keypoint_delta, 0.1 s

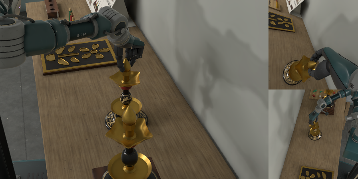R -28 652 1059, -1 100 -1, 49 1 87, 27, tips 15 26 124, 24 69 125, 7 69 125, -10 41 56, -22 42 51. Base. Camera 888, 0 58 82, 100 0 0

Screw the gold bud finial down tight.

R499501501499501517502501479t502509498i499494499m500494499r500502499l500500500 B500500500
